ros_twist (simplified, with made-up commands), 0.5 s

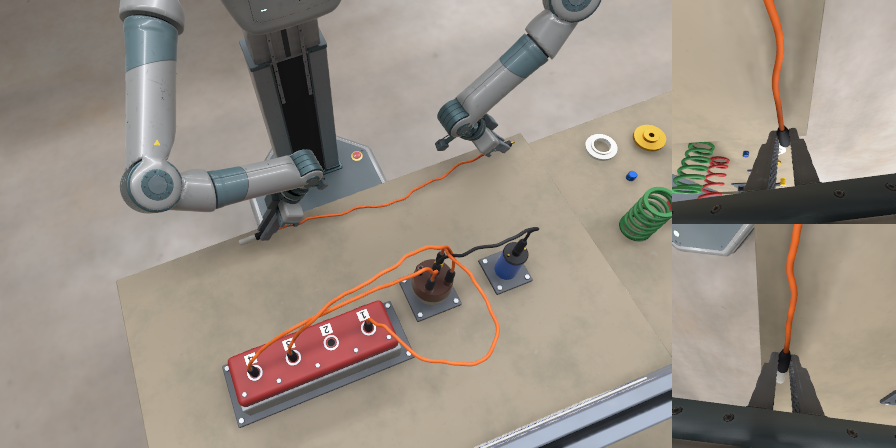R 413 -234 50, 1 -54 -84, 100 -3 3, 17. L 413 449 58, 1 64 -77, -100 -6 -6, 17. Base. Camera 1050 -188 1260, -43 10 -90, 35 93 -7

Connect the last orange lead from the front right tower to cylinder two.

right_twist: {linear: {x: 0.107, y: 0.008, z: 0.166}, angular: {x: 0.58, y: -0.34, z: -0.34}}
right_gripper: {position: 0.000}
left_twist: {linear: {x: 0.051, y: -0.194, z: 0.146}, angular: {x: -0.38, y: -0.67, z: 0.66}}
left_gripper: {position: 0.000}
cmd_vel: {linear: {x: 0.000, y: 0.000}, angular: {z: 0.000}}
